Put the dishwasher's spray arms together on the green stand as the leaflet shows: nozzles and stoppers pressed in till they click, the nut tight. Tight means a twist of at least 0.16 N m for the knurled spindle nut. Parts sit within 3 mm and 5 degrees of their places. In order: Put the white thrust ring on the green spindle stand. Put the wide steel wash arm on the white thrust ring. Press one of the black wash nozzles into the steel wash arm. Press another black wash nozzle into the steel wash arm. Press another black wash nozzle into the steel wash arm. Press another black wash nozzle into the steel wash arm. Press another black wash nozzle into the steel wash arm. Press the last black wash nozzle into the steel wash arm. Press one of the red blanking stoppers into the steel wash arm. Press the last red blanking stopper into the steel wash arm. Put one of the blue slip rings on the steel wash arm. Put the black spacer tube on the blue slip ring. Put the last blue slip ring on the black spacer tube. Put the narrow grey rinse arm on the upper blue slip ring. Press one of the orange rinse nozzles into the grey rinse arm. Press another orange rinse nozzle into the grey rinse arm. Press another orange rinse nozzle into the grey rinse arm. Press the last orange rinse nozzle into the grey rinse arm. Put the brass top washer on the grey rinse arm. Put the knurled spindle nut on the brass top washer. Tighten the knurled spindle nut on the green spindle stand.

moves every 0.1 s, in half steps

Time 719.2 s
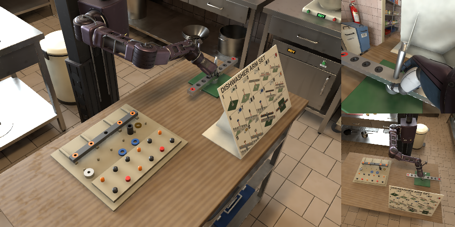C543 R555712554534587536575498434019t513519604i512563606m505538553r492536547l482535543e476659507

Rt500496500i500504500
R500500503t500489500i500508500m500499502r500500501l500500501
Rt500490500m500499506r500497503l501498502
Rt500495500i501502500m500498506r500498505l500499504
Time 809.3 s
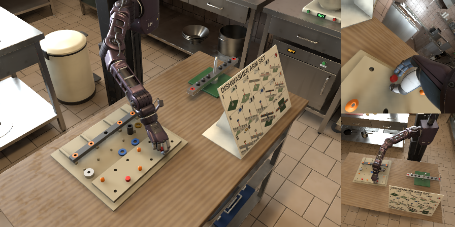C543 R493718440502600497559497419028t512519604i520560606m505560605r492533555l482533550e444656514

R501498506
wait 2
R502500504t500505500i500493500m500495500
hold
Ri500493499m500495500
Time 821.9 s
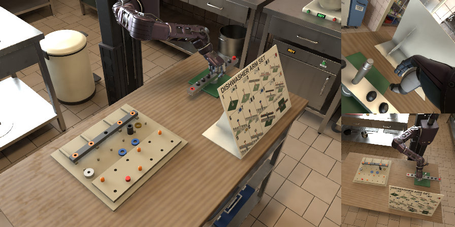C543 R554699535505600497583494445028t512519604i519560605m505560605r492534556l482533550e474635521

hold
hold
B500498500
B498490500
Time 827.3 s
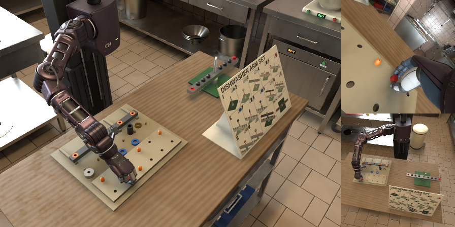C543 R464719406503600498583497444018t512524604i519555605m505555605r492534556l482533550e397653461

Rt500504500i500495500m500495500
R499498504t500504500i500495500m500495500
Rt500499500i500500499m500495500
Rt501505499i500497499m500498499
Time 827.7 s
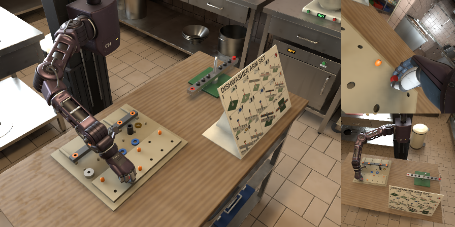C543 R464718406503600498583497444013t512525605i520551606m505550606r492534556l482533550e397653461

Rt502515495i499493498m500495497r500500498l500500498
Rt502518494i499492498m500494497l501500498
Rm500494497r500500497
Ri498491497m499493497l501500498
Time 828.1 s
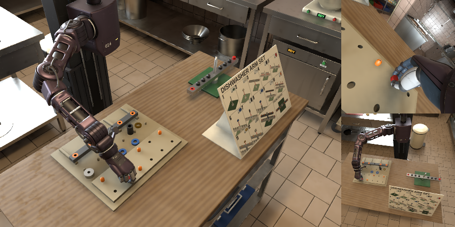C543 R464719406503600498583497444010t513527604i520551606m506550605r492534553l483533548e397653461

R500494503t501516494m499492496r500500498
R500478503t501517494i498490496r500500498l500500498
R503456507r500500498l500500498
R512440528r500500498
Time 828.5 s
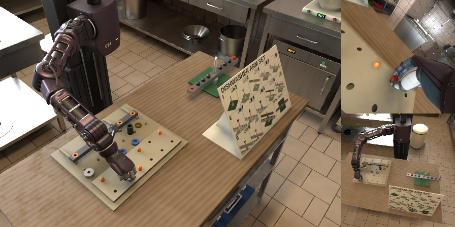C543 R464715406503600498583497444010t512527604i520551605m505549605r492534551l482533546e396651461

R526434553t502518494r500500498l500501498
R539450580500502500500t502519493i498489497m500491496r500501498
R547470596t503522492i498488496r500501498l500501498
R552486602t503522491m500490495
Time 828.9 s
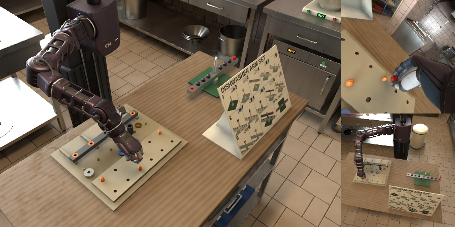C543 R471705420503600498583496444010t512528604i520551606m505550605r492534548l482534544e392646462

R554490603500502500500r500501499l500501499
R554492606
R555492609503502500500
R554492606503502500500
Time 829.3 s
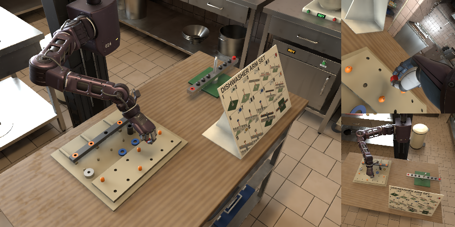C543 R482703440503600498582496443009t512528604i520551606m505550605r492535548l482535543e396645462

R554492606
R554492606500504500500
R554492606e570484506
R554492606e576482511
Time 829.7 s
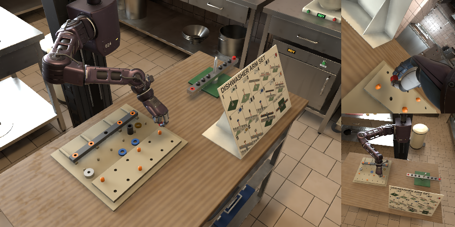C543 R493702461503600498581496441009t512528604i520551606m506550605r492535548l482535543e408642462

R554492606e578484515
R553492607502502501500e588490522
R553492607e594482531
R552494606500502500500e595478539
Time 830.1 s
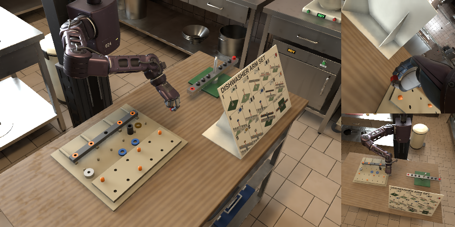C543 R504701482502600498580497440009t512528604i520551606m506550605r492535548l482535543e426639466

R553492605e592482544
R554492606501502498500e592480554
R554492606e592470567
R553492605500502500500e589460579
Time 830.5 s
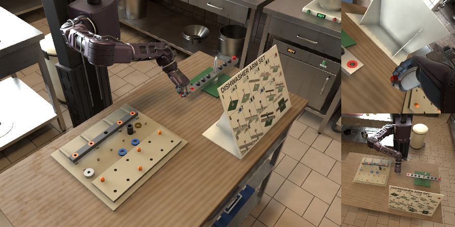C543 R515699502503600499579497439009t512528604i520551606m506550605r492535548l482535543e445634477

R551492603500502500500e584458588
R543500590500502500500e569476579
R535510572
R518524543
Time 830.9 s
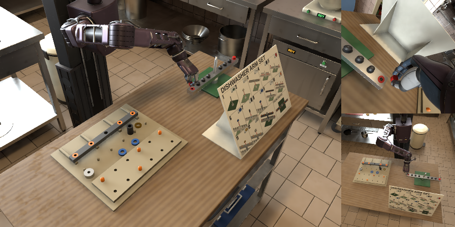C543 R525700520502600498578497438009t512528604i520551606m506550605r492535548l482535543e459629492

R507530517
R500520503
R499508502
hold
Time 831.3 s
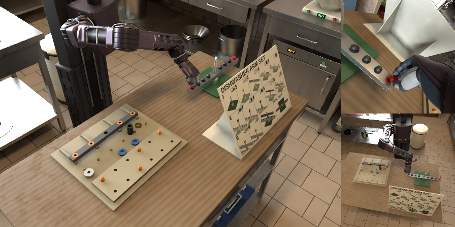C543 R526704522502600499578497438009t512528604i520551606m506550605r492535548l482535543e462632494

hold
R498502503498502496500
R498504503495502494500
R499506504493500493500
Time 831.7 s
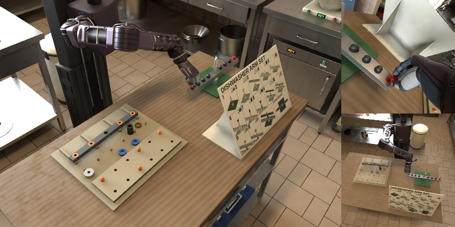C543 R526704522505600496578494437009t512528604i520551606m506550605r492535548l482535543e462633494

R499506504493500493500
R499512502499500492500t503521492i497487495r499501499
R497516500502500494500
R499514502505500496500
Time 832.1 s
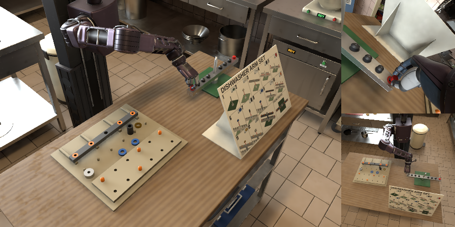C543 R526707522510599496577490438010t513528604i520551606m505550605r491536547l482535543e462635494

R503506507
hold
hold
hold
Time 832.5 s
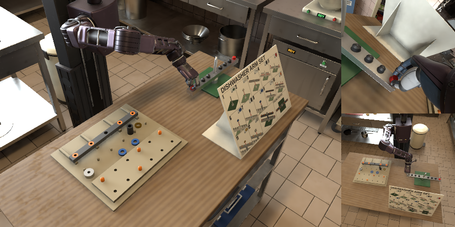C543 R526707523510599497577490437010t513528604i519551606m506550605r491536547l482535543e462636494

hold
hold
R499508502502500497500
R497516500504500495500e497510493
R497522500504500495500e501510498
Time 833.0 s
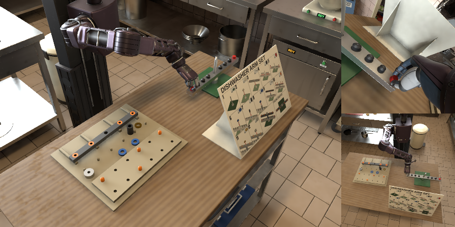C543 R526709523512599499577490437010t513528604i519551606m506550605r491536547l482535543e462637493

R499522502e503512500
R499522504
R499522504
R500520503
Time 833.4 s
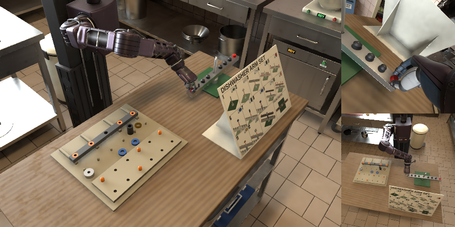C543 R526711523514599499577489437010t513528604i519551606m506550605r491536547l482535543e463638493

R500518503
R502508501t502521491i498488495
R502496501499500504500
R503488502495500506500
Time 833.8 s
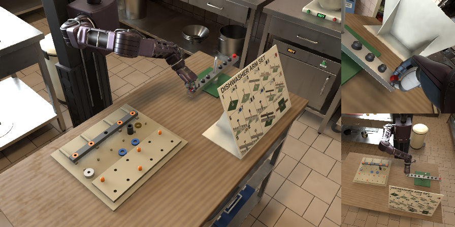C543 R526711523512599499577490437010t513528604i519551605m506550605r491536547l482535543e462638493

R502484504493500507500
R501480506490500507500
R501482506491500506500
R500492503
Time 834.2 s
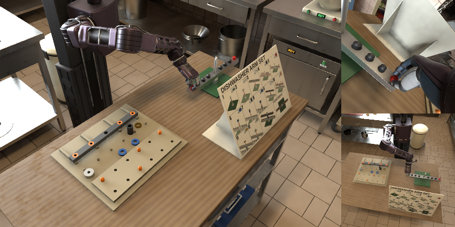C543 R526708523507599493578490438010t512528604i519551605m506550605r491536547l482535543e464635495

R500500500500500500500
hold
R499500502
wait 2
Rt501511497i499494498m499495498
Rt499500500i500499500m500499500
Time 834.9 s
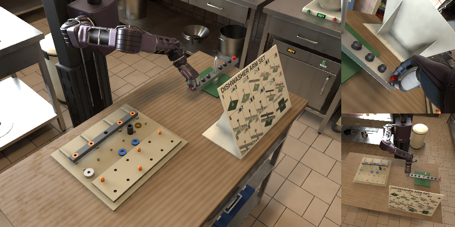C543 R526708523508600494578490438011t512528604i519552606m505550605r491536547l482535543e464635495

Rt500498500i500502500m500502500
Rt500496500i500504500m501504500
Rt500492500i500508500m500509500r500500501l500500501
Ri500507500m500508500r501497503l501498502
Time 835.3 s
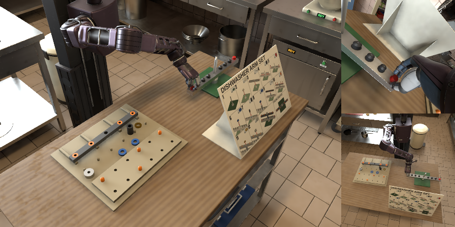C543 R526708523508600494578490438023t512521604i519558606m506557605r491536548l482535543e464635495

Rt500496500i500504500r500499504l501498505
Rm500501500r500499503l500499503
Ri500499500r500501504l500500502
Rl500499502
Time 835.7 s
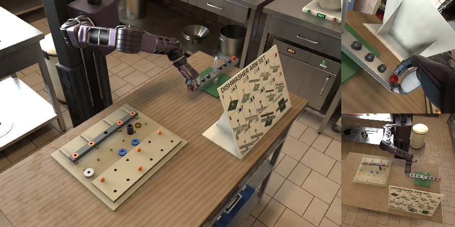C543 R526708523508600494578490438028t512519604i519560606m505560605r492535552l482533547e464635495

hold
Rr500500502l500500501
R499492502l501500501
R499478502e494480501
R499466502r500499501l500500501
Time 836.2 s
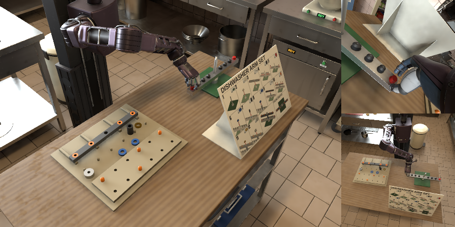C543 R526706523508600494578490438028t512519604i519559606m505559605r492535555l482532549e463634495

R499464504
R499472504
hold
R499496502
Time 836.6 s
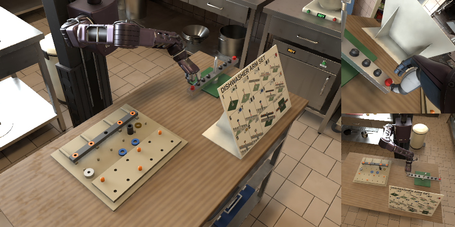C543 R526701523508600494578490438028t512519604i519559606m505559605r492534556l482532550e462631495

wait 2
Rt500499500i500502500
Rt500493501i499509501m499493495
Rt501483502i497519501m499481481
Rt501476500i495524499m500478466
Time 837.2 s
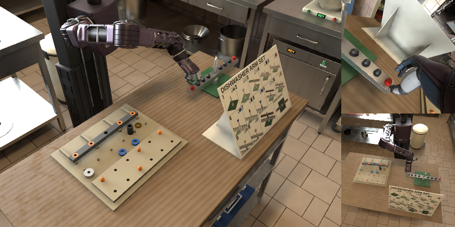C543 R526701523508600494578490438036t512511606i518569607m506550598r492534556l482532550e462631495

Rt500478498i495520497m499486468
Rt500487497m501496478
Ri498504498m501500490
hold
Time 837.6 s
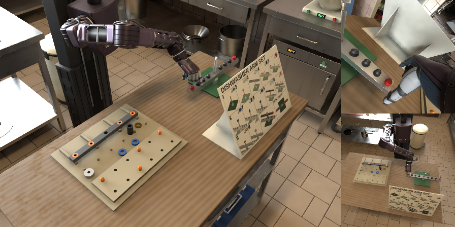C543 R526701523508600494578490438059t513490603i513588604m505536564r492534556l482532550e462631495

hold
hold
hold
R487478483501496498500i500503499
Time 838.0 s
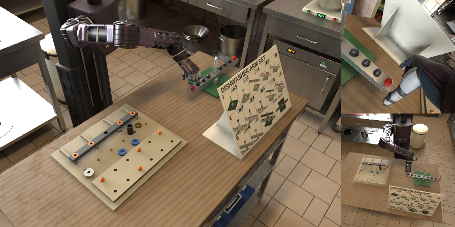C543 R526701523508600494578490438058t513490603i513586605m505536563r492534556l482532550e462631495

R472458463501492496500
R452452436503486492500e423466429
R440464420503482492500t500501500e400476416
R433470408505480494500e383488413
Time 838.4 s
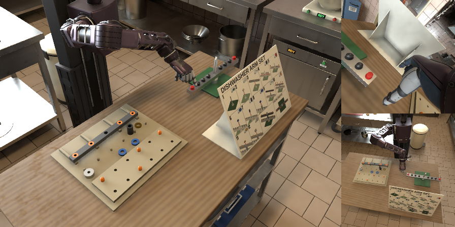C543 R517693509513599497583487446059t513490603i513587605m505536563r492534556l482532550e448625483

R433472408505480494500e372500418
R433472408506480492500e364506429
R433474408506480492500e358524437
R433478408505480494500e357540449
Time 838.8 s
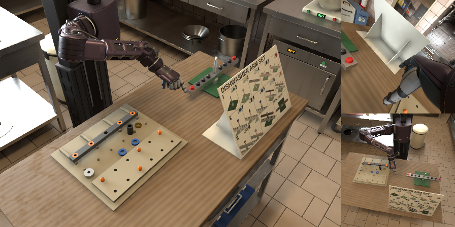C543 R503688490518598503589485458058t513491603i513587605m505536563r492534556l482532550e422627468

R433484405505480494500e356552460
R433492405506478492500e367560476
R433500405506478492500e381566488
R435510406505478494500
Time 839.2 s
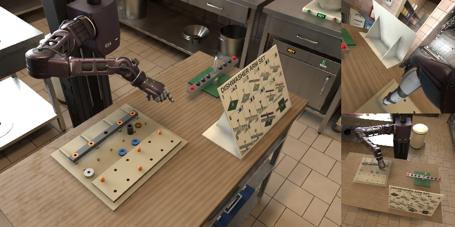C543 R490687471523597510594481470058t513491603i513587604m505536563r492534556l482532550e395638463

R436518407506480495500
R436528407506480495500
R438536411505480494500
R440546412504480495500
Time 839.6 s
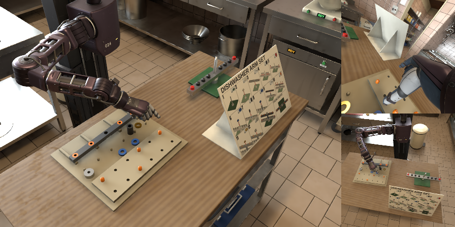C543 R477693453525595518596478482058t513491603i513587604m505536563r492534556l482532550e381647464

R442552416505480496500
R448562428505482496500
R461570445504484495500
R476570465
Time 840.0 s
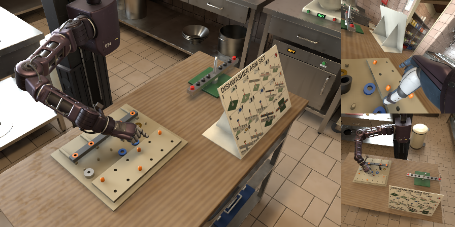C543 R467706439525594524597476492058t513491603i513587604m505536563r492534556l482532550e381652464

R489562485500496500500
R497538498500498500500
hold
hold
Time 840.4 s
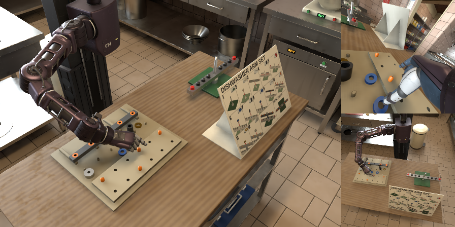C543 R466712438525594525597476494058t513491603i513587604m505536563r492534556l482532550e383655463

hold
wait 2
R503498502
hold
R502498504
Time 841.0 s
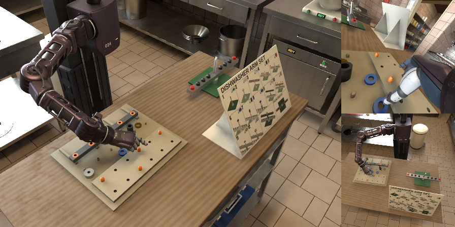C543 R467712438525594525597476494058t513491603i513587604m505536563r492534556l482532550e384655463

hold
hold
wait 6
R500516503
R502532504
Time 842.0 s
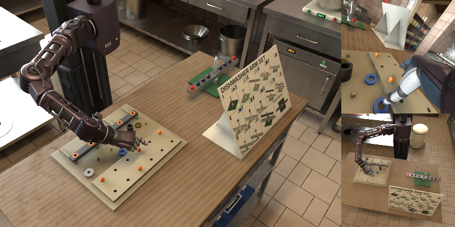C543 R467713438525594525597476494058t513491603i513587604m505536563r492534556l482532550e384655463

R502534504e507520500
R502526504e504520501
R499516502
R499506504
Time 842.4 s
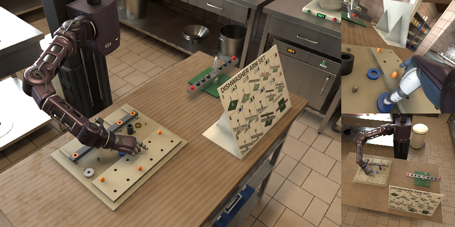C543 R467719438525594525597476494058t513491603i513587604m505536563r492534556l482532550e385658463

R493500513
R488498523
R483498530
R483498534
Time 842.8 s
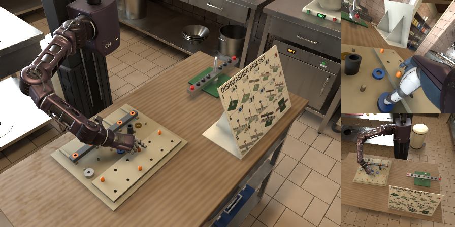C543 R465719441525594524597476494058t513491603i513587604m505536563r492534556l482532550e381658464

R486498527
R490496517
R496492509
R498482506
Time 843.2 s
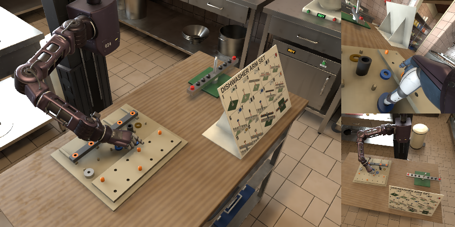C543 R463719445525594524597476494058t513491603i513587604m505536563r492534556l482532550e378657465

R500468503
R500460503
R500470503
hold
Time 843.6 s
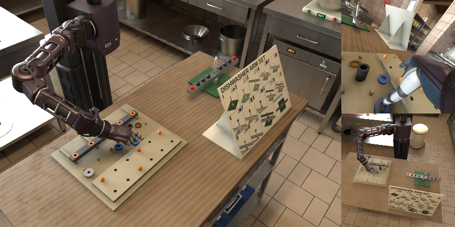C543 R463712445525594524597476494058t513491603i513587604m505536563r492534556l482532550e376656466

hold
hold
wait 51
R500498503t500501501i500499501
R496490502505506504500t500507500i499491498
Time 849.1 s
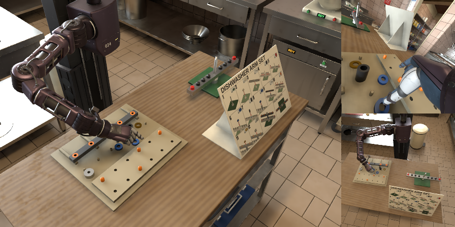C543 R462712445525594525597476493057t513491604i513586605m505536563r492534556l482532550e375656466

R486482502511512508500t500513495i499488493
R478488504516518512500t500514489i500487487
R475500504519520511500t500512488i501490489
R472510505522522511500t500504493i500497494
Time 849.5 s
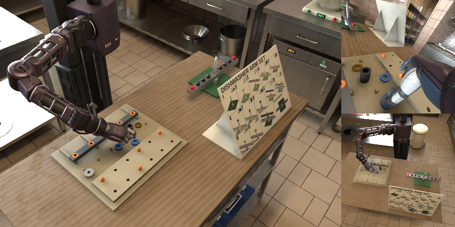C543 R458711446522592533596484479031t513509593i513568592m505536563r492534556l482532550e372655467

R472512505522522511500t500503496i500500499
R473514503522522511500t500502500i500499500m500500499r500500499
R476514502521522508500t500501499i500498499r499500500
R482522502515518506500t500501500i500498499r500500499
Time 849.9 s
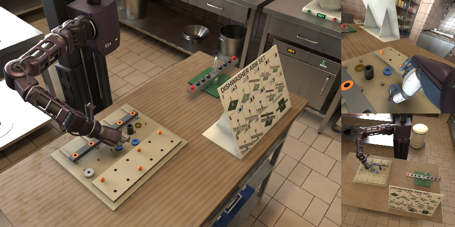C543 R453714446522588543593495463029t513510592i513567591m505536562r491534555l482532550e369655469

R488528503509510504500t500501499r500500501
R495522504t500501500i500497500r501500500
R499508502502502501500t500505499i501495499m500500498r500500498l501501498
Rt500500499i500501500m500500501r499500500l501501500
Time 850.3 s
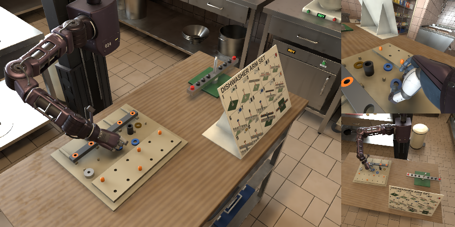C543 R451717447522586545591497460024t513513591i514564591m505536561r492534554l482533549e369655469

Rm500500501r500500501
hold
R502510501
R502530501
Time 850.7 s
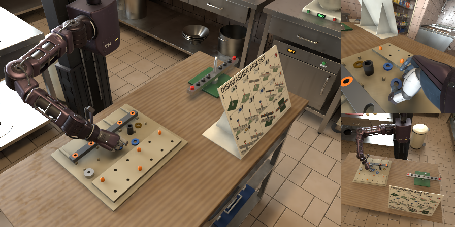C543 R451719446522587545591497460028t513511590i513567591m505536562r492534556l482533550e369655468

R502542501
R502538501
R502526501
hold
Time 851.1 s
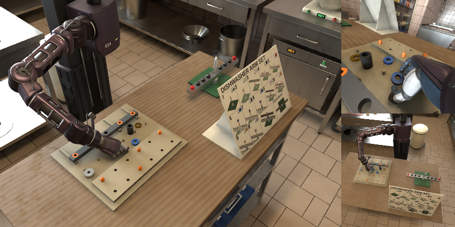C543 R452725446523586545591497459028t514511590i513567591m505536562r492534556l482533550e372657467

hold
hold
R502502504t499503500i500495500
Rt500504500
Rt500504500i501495500
